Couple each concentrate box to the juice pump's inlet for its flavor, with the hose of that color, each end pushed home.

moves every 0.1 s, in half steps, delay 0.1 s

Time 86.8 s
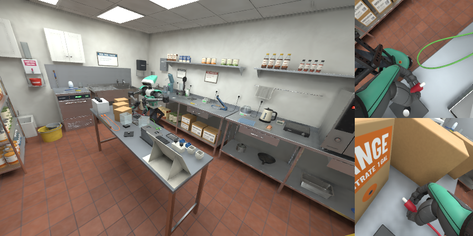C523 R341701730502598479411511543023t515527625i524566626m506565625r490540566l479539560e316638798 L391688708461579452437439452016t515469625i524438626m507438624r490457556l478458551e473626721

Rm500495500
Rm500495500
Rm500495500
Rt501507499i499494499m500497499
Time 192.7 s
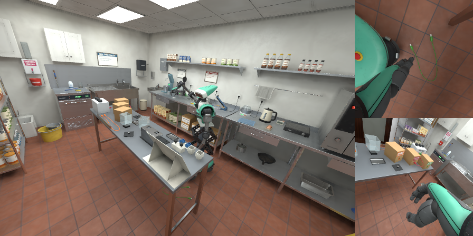C523 R501615754498599486401500515031t515524624i524570625m506570625r490540566l479539560e575616805 L558825588417551477452414482030t555396574i527357597m504346602r482355597l460377585e614701608

B468537451
B470534454
B472532458
B474528462
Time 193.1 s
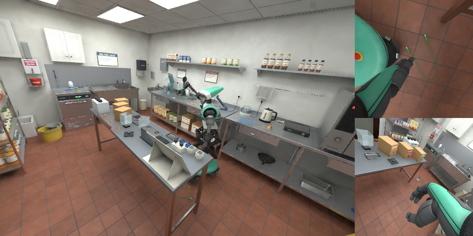C523 R525615754496599487404500528031t515524624i524570625m506570625r490540566l479539560e606616794 L559825582415551489450414489030t555396574i527357597m504346602r482355597l460377585e617701594

B477525466
B480521471
B483518475
B486515480
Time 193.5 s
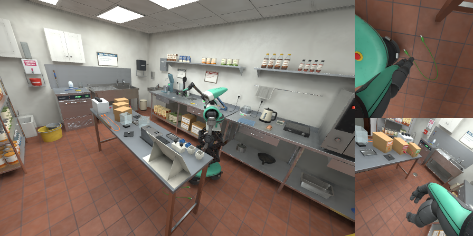C523 R542615753494599487407500537031t515524624i524570625m506570625r490540566l479539560e627616785 L559825578414551497449414493030t555396574i527357597m504346602r482355597l460377585e618701584

B489511485
B493507490
B497504495
hold
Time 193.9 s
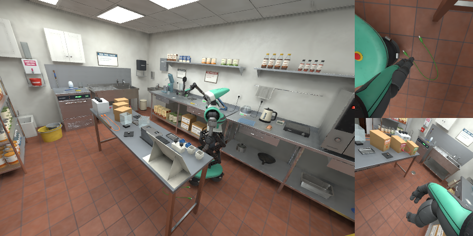C523 R549615752494599487409500541031t515524624i524570625m506570625r490540566l479539560e637616779 L559825577414551501449414495030t555396574i527357597m504346602r482355597l460377585e619701579

hold
hold
hold
hold
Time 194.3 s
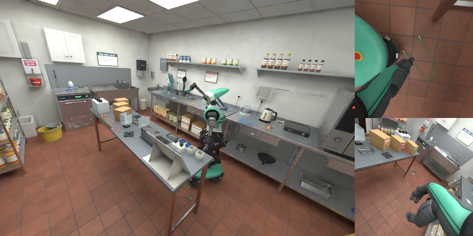C523 R548616752494599487409500541031t515524624i524570625m506570625r490540566l479539560e637616779 L559825577414551501449414496030t555396574i527357597m504346602r482355597l460377585e618701579

hold
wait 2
Lt501501500i501500500
Lt506504502i503499499m501500499r499500500
Lt508507505i505498497m501498498r498499499l498500499
